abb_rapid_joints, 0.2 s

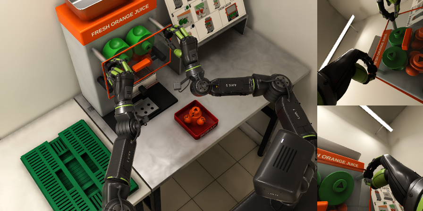R joints 98 28 -86 87 -28 -71 115, 686 -126 404, 100 1 0, 0 -31 95, 26, tips 15 26 124, 24 67 125, 6 68 125, -10 43 56, -22 42 51. L joints 121 39 -114 90 -36 -34 96, 684 130 405, 100 1 0, 0 68 -74, 26, tips 15 -26 124, 24 -67 125, 7 -67 125, -10 -43 56, -22 -41 51. Torso joints 310. Base. Camera -80 509 1305, 48 -36 -80, -62 -78 -2
T_ROB_R: MoveAbsJ [97.6,28.1,-85.7,87.4,-28.2,-71.2,115.4], vmax, fine, tool0;
T_ROB_R: g_MoveTo 26.2;
T_ROB_R: Set_thumb [15.3,26.1,124.0];
T_ROB_R: Set_index [23.6,67.1,124.8];
T_ROB_R: Set_middle [5.9,67.5,124.6];
T_ROB_R: Set_ring [-10.5,43.3,55.6];
T_ROB_R: Set_little [-22.0,41.5,50.8];
T_ROB_L: MoveAbsJ [120.9,38.9,-113.5,89.6,-36.0,-34.4,96.3], vmax, fine, tool0;
T_ROB_L: g_MoveTo 26.2;
T_ROB_L: Set_thumb [15.0,-25.9,123.7];
T_ROB_L: Set_index [23.6,-66.9,124.7];
T_ROB_L: Set_middle [6.6,-67.4,124.7];
T_ROB_L: Set_ring [-10.0,-42.9,55.7];
T_ROB_L: Set_little [-21.7,-41.3,50.8];
Set_torso [310.3];
Set_base [0.0,0.0,0.0];

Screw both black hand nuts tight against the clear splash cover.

T_ROB_R: MoveAbsJ [93.5,20.6,-77.1,83.3,-24.8,-83.4,124.9], vmax, fine, tool0;
T_ROB_R: g_MoveTo 11.4;
T_ROB_R: Set_thumb [17.3,44.0,118.9];
T_ROB_R: Set_index [23.1,60.8,122.9];
T_ROB_R: Set_middle [6.2,60.5,122.5];
T_ROB_R: Set_ring [-10.7,43.6,55.4];
T_ROB_R: Set_little [-21.5,41.5,50.8];
T_ROB_L: MoveAbsJ [128.8,38.2,-120.1,86.4,-39.9,-16.6,89.1], vmax, fine, tool0;
T_ROB_L: g_MoveTo 11.2;
T_ROB_L: Set_thumb [15.7,-41.7,119.4];
T_ROB_L: Set_index [22.6,-59.4,122.9];
T_ROB_L: Set_middle [6.4,-59.7,122.3];
T_ROB_L: Set_ring [-10.1,-43.2,55.5];
T_ROB_L: Set_little [-21.3,-41.3,50.8];
Set_torso [313.7];
